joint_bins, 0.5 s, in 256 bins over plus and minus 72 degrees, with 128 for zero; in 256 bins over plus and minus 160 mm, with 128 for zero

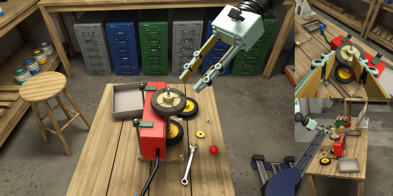R joints 30 32 137 103 50 14, 692 -88 1044, 63 50 -60, 62 -78 0, 50. Torso joints 144. Base. Camera 764 428 1453, 11 -72 -69, -99 -9 -7

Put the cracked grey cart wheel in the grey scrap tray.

120 135 120 137 127 129 73 128 128 128 128
